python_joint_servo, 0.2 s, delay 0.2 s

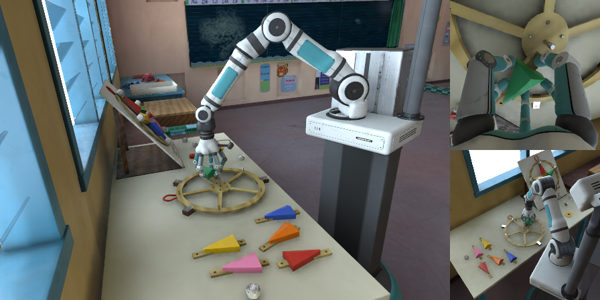R joints 42 45 99 4 39 -24, 468 -356 64, 0 6 -100, 93 -38 -2, 62, tips 0 -39 147, 37 -12 147, 23 31 147, -23 32 147, -38 -13 147. Torso joints 705. Base. Camera 1126 566 610, -58 -72 -37, -77 64 -5
arm.servo_j([0.739, 0.779, 1.720, 0.072, 0.678, -0.410])
arm.gripper.move(0.062)
arm.move_thumb(0.000, -0.039, 0.147)
arm.move_index(0.037, -0.012, 0.147)
arm.move_middle(0.023, 0.031, 0.147)
arm.move_ring(-0.023, 0.032, 0.147)
arm.move_little(-0.038, -0.013, 0.147)
torso.move(0.705)
base.move(0.000, 0.000, 0.000)

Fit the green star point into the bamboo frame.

arm.servo_j([0.740, 0.787, 1.718, 0.072, 0.673, -0.412])
arm.gripper.move(0.061)
arm.move_middle(0.022, 0.031, 0.147)
arm.move_ring(-0.023, 0.031, 0.147)
arm.move_little(-0.038, -0.012, 0.147)
